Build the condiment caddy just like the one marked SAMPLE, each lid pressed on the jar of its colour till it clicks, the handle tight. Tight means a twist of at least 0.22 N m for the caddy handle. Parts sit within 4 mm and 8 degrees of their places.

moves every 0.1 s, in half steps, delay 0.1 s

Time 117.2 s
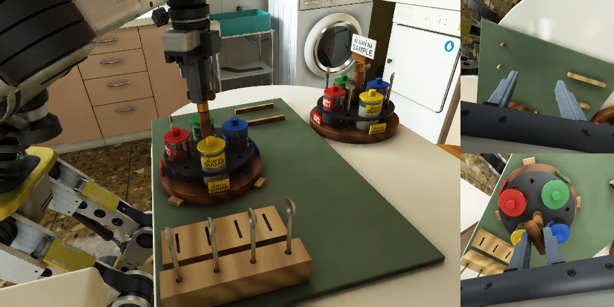C532 R482555386499600500556500583021e457508318 L470564455500600500595500531059e426506511

R502500499500612500500e488476502
R502500499500612500500
R500500500500612500500
R499500498500612500500
R499500498500612500500e487474506
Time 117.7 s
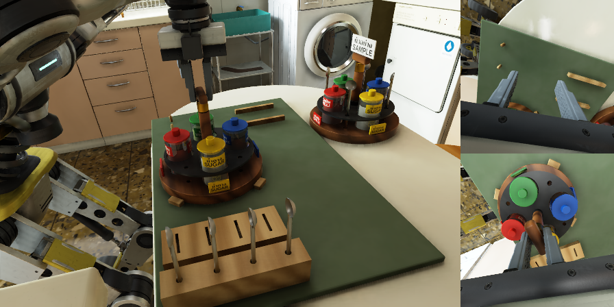C532 R482555386500600500600500493021e454503319 L470564455500600500595500531059e426506511

R499500498500612500500
R500500500500612500500
R500500500500612500500
R500500500500612500500e486472509
R500500500501612502500
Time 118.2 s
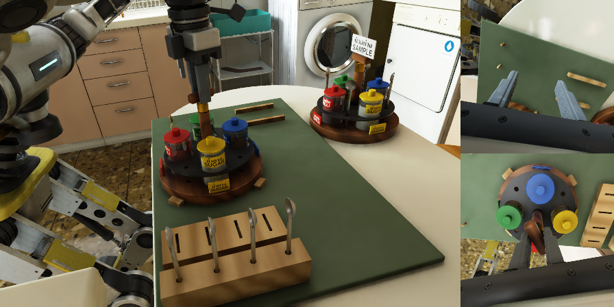C532 R482555386500600500544500410021e451496320 L470564455500600500595500531059e426506511

R500500500501612502500
R500500500500612500500e481472514
R500500500500612500500
R500500500500612500500
R500500500500612500500
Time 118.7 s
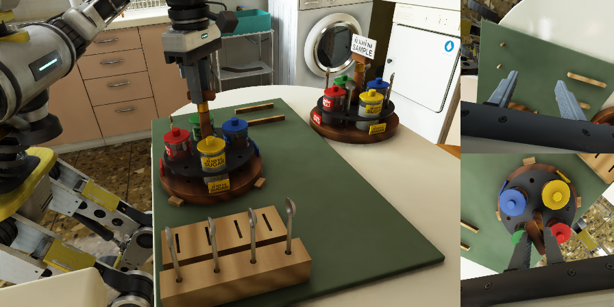C532 R482555385500600500444500417021e446489324 L470564455500600500595500531059e426506511

R500500500500612500500e478468522
R500500500500614500500
R500500500500612500500
R500500500500604500500
R500500500500566500500
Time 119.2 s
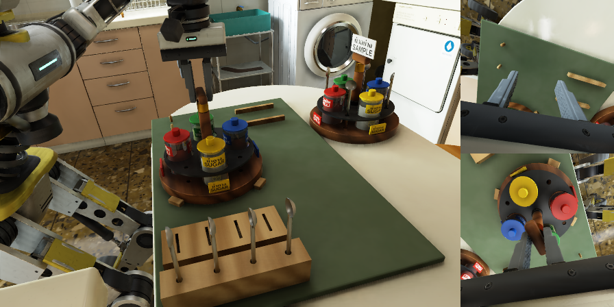C532 R482555385500600500400500508021e441481329 L470564455500600500595500531059e426506511

R502500499500524500500
hold
hold
R502500499500500500511
hold
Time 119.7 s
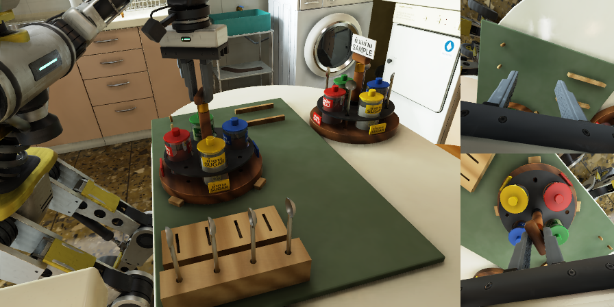C532 R482555385500600500407500536021e439479331 L470564455500600500595500531059e426506511

hold
hold
R498500501499474498538
R498500501499430498500
R500500500500398500500
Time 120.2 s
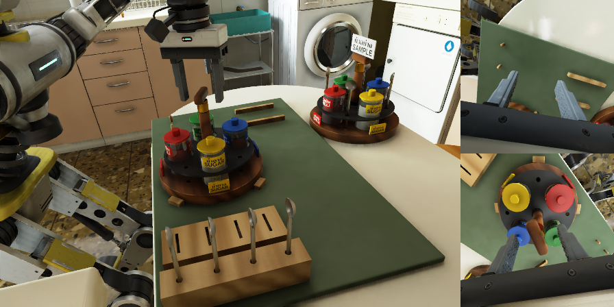C532 R482555385500600500403500523070e439480331 L470564455500600500595500531059e426506511

R500502500500388500500
R500500500500388500500e519526481
R500500500498388501500
R500500500500388500500
R500500500500388500500
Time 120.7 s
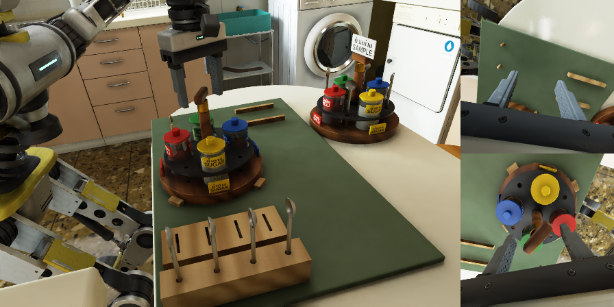C532 R482555386500600500431500427070e445487325 L470564455500600500595500531059e426506511

R500500500500388500500
R501500502500388500500e515524489
R500502500500388500500
R500500500500388500500
R500500500500388500500
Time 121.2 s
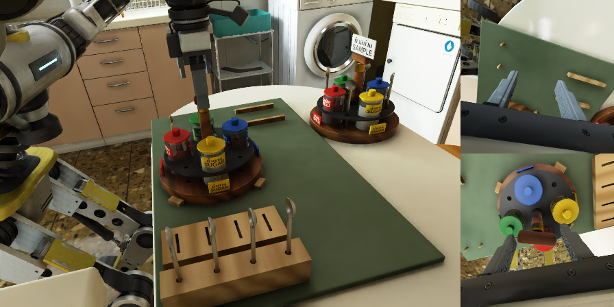C532 R482555385500600500529500404070e450494321 L470564455500600500595500531059e426506511

R500500500500388500500e510522493
R500500500500388500500
R500500500500388500500
R500502500500388500500
R500500500500388500500e509518495
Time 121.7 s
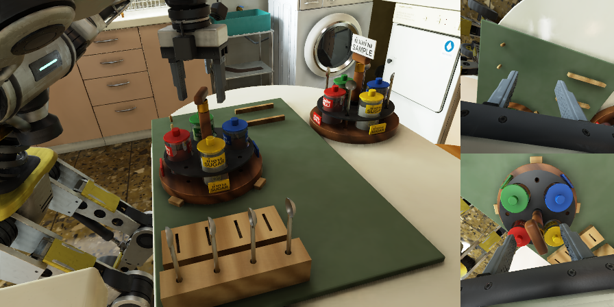C532 R482555385500600500597500477070e454501319 L470564455500600500595500531059e426506511

R500500500500388500500
R500500500500386500500
R500502500500386500500
R500500500500388500500e506516500
R500500500500388500500
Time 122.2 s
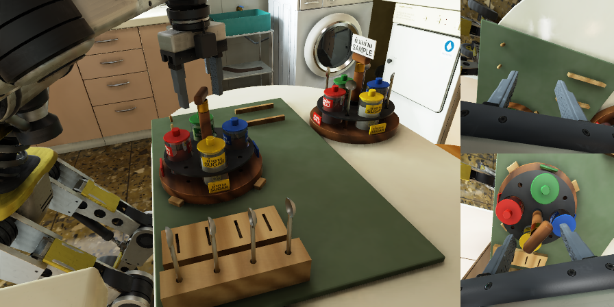C532 R482555385500600500567500574070e456508318 L470564455500600500595500531059e426506511

R500500500500388500500
R500500500500388500500
R500500500500388500500e505510503
R500500500500388500500
R500500500500388500500
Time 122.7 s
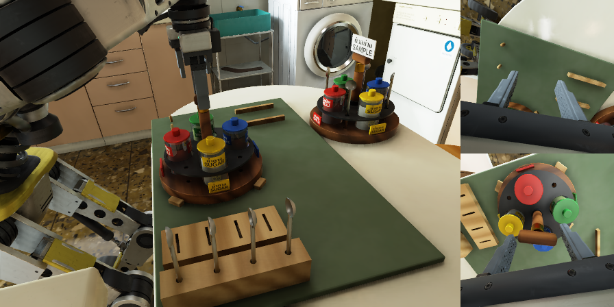C532 R482555385500600500470500595070e458512318 L471564455500600500595500531059e426506511

R500500500500412500500
R500500500500456500500
hold
hold
R500500500499502498460
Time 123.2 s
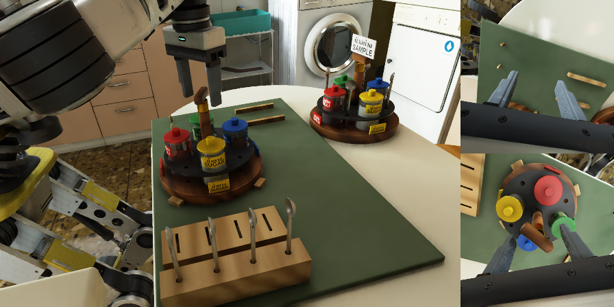C532 R482555385500600500427499568070e459515318 L470564455500600500595500531059e426506511

R500500500499502498460
R500500500500500500460
R500500500500500500468
hold
hold
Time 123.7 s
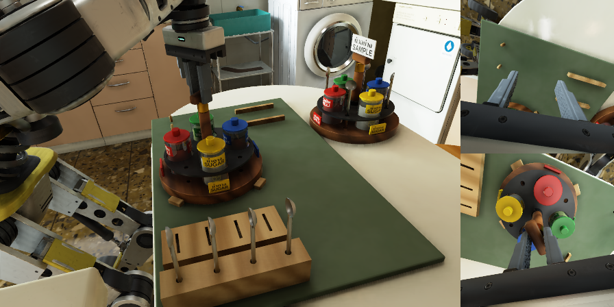C532 R482555385500600500427500569021e459515318 L470564455500600500595500531059e426506511

R500500500500508500500
R500500500500548500500
R500500500500592500500e493482498
R500500500500612500500
R500500500501616502500
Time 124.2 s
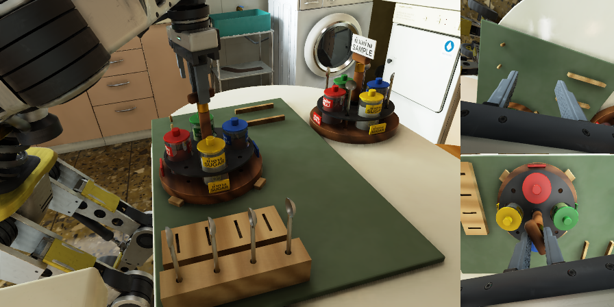C532 R482555386500600500465500594021e458513318 L470564455500600500595500531059e426506511

R500500500501616502500
R500500500500616500500e492478500
R500500500500618500500
R500500500500618500500
R500500500500616500500e490478501
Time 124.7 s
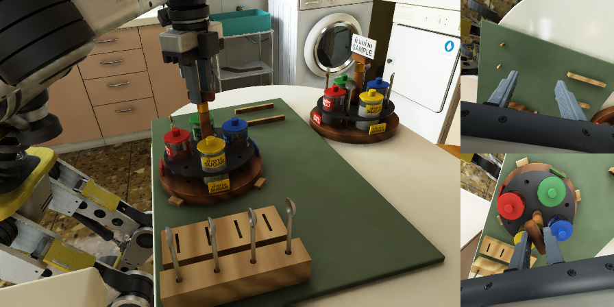C532 R482555386500600500567500574021e457508318 L470564455500600500595500531059e426506511

R500500500500616500500
R500500500500616500500
R500500500500616500500
R500500500500618500500e487472504
R500500500500618500500
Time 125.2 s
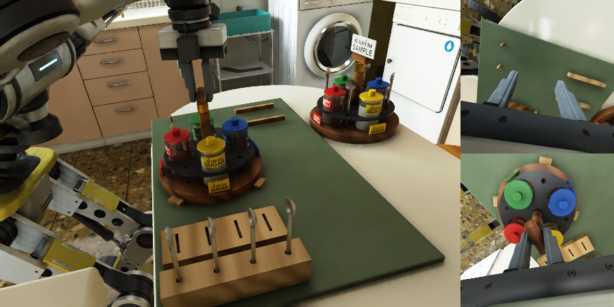C532 R482555386500600500597500475021e454503319 L470564455500600500595500531059e426506511

R500500500500616500500
R500500500500616500500
R500500500500616500500e485472507
R500500500500616500500
R500500500500616500500
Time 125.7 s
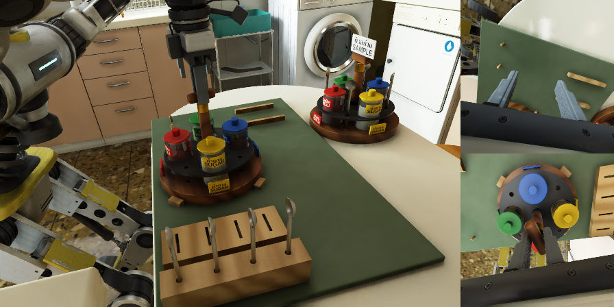C532 R482555386500600500523500403021e451496321 L470564455500600500595500531059e426506511

R500500500500618500500e481472512
R500500500500618500500
R500500500500616500500
R500500500500616500500
R500500500500608500500e479468519
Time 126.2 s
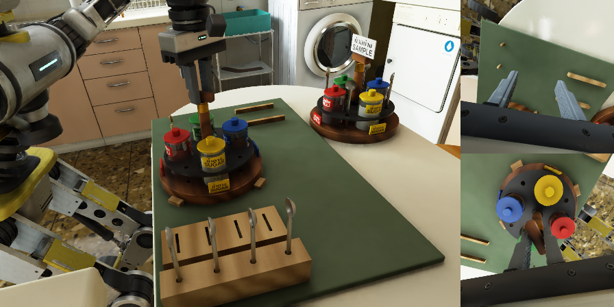C532 R482555386500600500424500435021e446488324 L470564455500600500595500531059e426506511

R500500500500568500500
R500500500500526500500
hold
hold
R500500500500520500500
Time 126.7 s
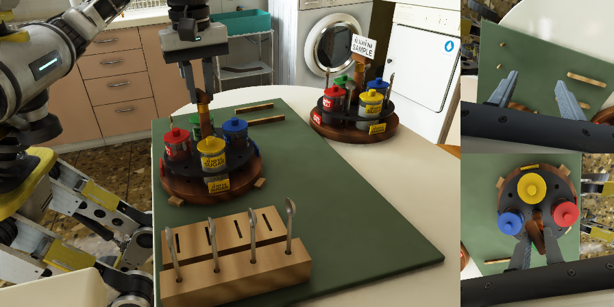C532 R482555386500600500404500471021e443484327 L470564455500600500595500531059e426506511

R500500500500534500500
R500500500500526500500
hold
hold
R500500500500504500510
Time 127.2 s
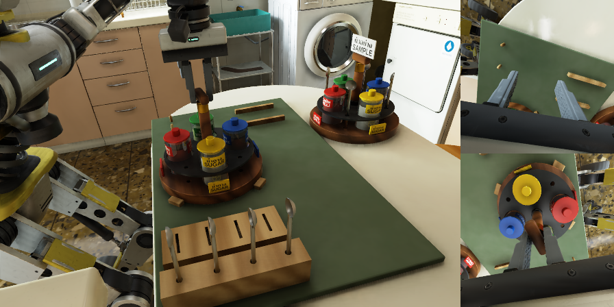C532 R482555386500600500401500486021e442483328 L470564455500600500595500531059e426506511

R500500500500504500505
R500494500 L500500500500496500500
R500468500 L500496500500476500500
R501440496500494500500 L500492500500454500500
R499444477500470500500 L500490500500436500500e494484495
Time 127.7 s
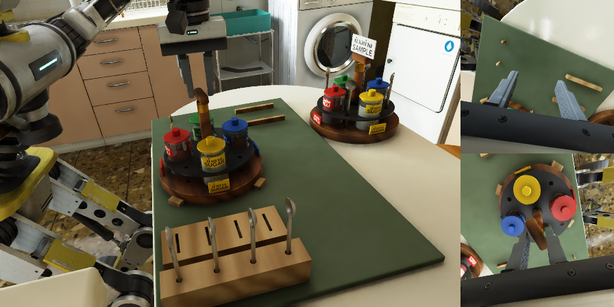C532 R482551385500600500401500487026e442482328 L471564455500600500590500543059e426506511

R496466455500446500505 L500492500500428500500e494482494
R496490440500428500500 L502502499500434500500e496488495
R496506434500420500500 L500512500500446500500
R496514434500418500500 L500510500500470500500
R496512434500418500500 L499504498500490500500
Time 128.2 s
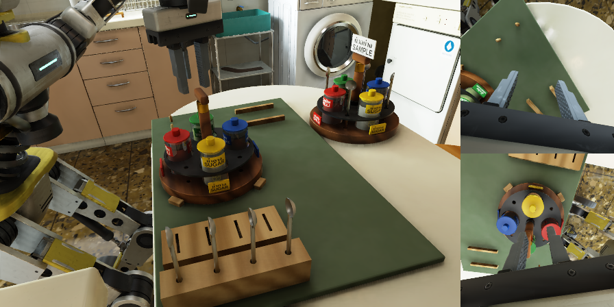C532 R481545372500600500424500435031e439486315 L471564455500600500554500584059e425503510

R496512434497418499500
R496512434497418499500e483532445
R496512434500416500500e479534448
R495510432500416500500e479538448
R496512434500418500500e479538452
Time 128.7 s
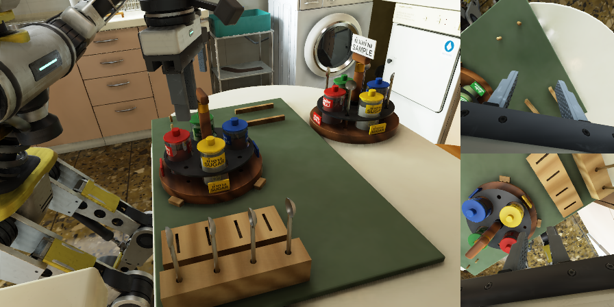C532 R480549354500600500492501400031e435496299 L470564455500600500552500585059e425503510

R496512434498418501500
R496512434498416501500
R496512434500416500500
R496512434500418500500
R496510434500418500500e469532468
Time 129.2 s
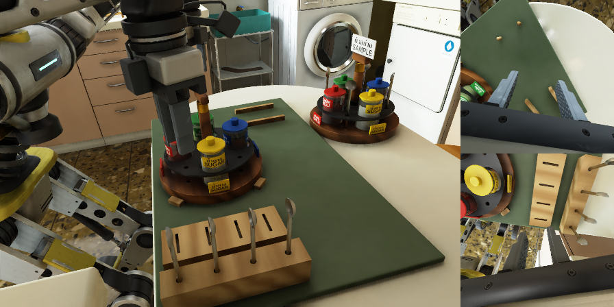C532 R479552336500600501564500423031e429507286 L471564455500600500552500585059e425503510

R496512434498416501500e470530472
R496512434498416501500e471532474
R496512434500418500500e469534474
R496514434500420500500e470530478
R497524442500430500500
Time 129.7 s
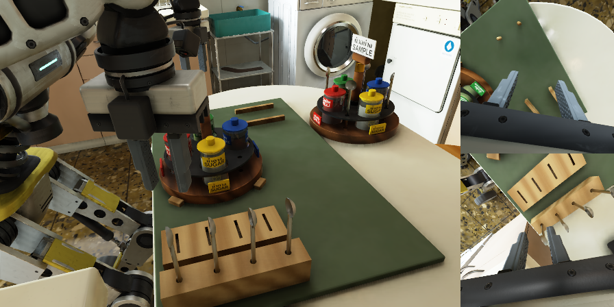C532 R478555318500600501599500489031e421516278 L471564455500600500552500585059e425503510

R497532457500444500500
R499524475498468501500
R500508492497488499500
hold
hold
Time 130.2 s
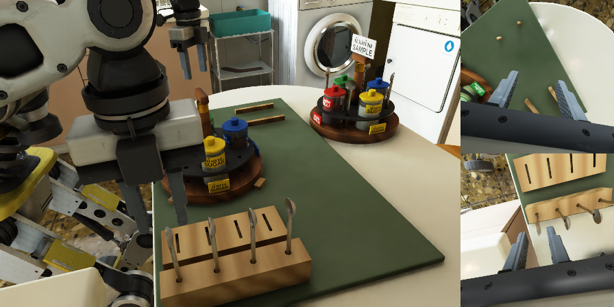C532 R477560310500600500597500524031e416521275 L471564455500600500552500585059e425503510

R500522500
R500546500
R500558500
R500554500
R500532500
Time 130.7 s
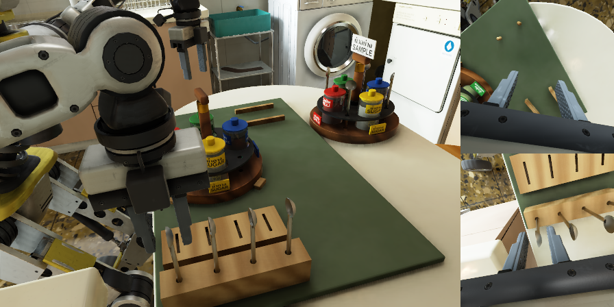C532 R477569310500600500597500523031e415524274 L471564455500600500552500585059e425503510

R498510501
hold
R500500500
R502500499500500500469
hold
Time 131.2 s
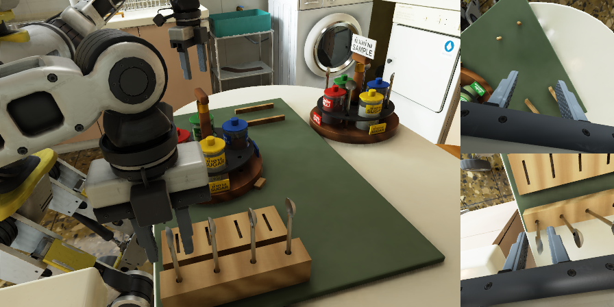C532 R477572310500600500597500523031e415525274 L471564455500600500552500585059e425503510

R500500500
hold
R500496500
R500472500
R503444501
R503420501
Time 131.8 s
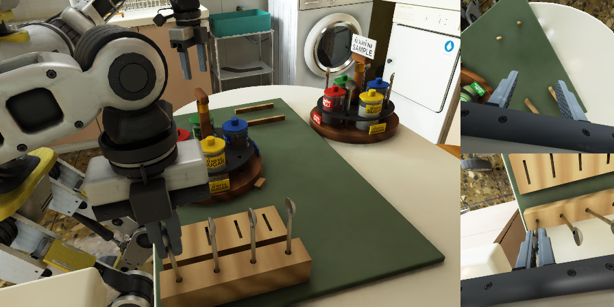C532 R477570310500600500597501523006e415525274 L471564455500600500552500585059e425503510

R502412506501502497500e507464510
R496422535502510499500
R490440568499518503500
R488458594499524503500 L501500502
R488470607501528502500
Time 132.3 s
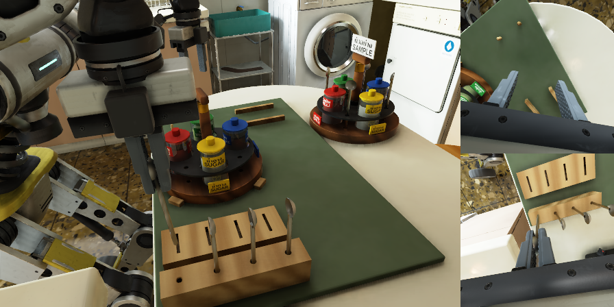C532 R476550317500600500599501516006e420515278 L470564455500600500552500585059e425503510

R486476609501530502500
R486478609501530502500e540446548
R486478609503528501500e538444555
R486478609503528503500e538448561
R487476611503530503500e538450568
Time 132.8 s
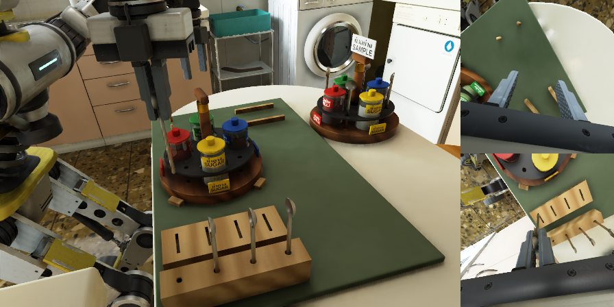C532 R472543346498600500599502490006e431502290 L471564455500600500552500585059e425503510

R487476611501530502500e534450573
R486476609501528502500e529454579
R488480609503528501500e525460580
R488492602503528501500e522468577
R490508593503526501500e520476571
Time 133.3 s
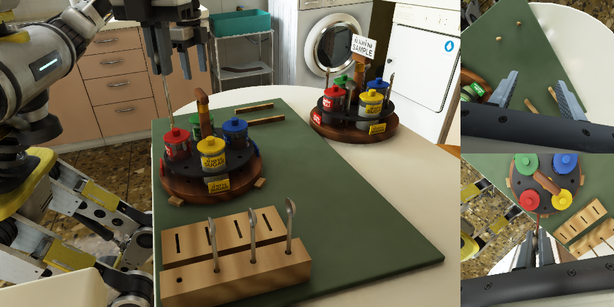C532 R469537376496600501593504463006e440489311 L471564455500600500552500585059e425503510

R492530576503520501500
R494550554502514499500
R498560532502508499500
R499560517500504500500
R500558506500502500500
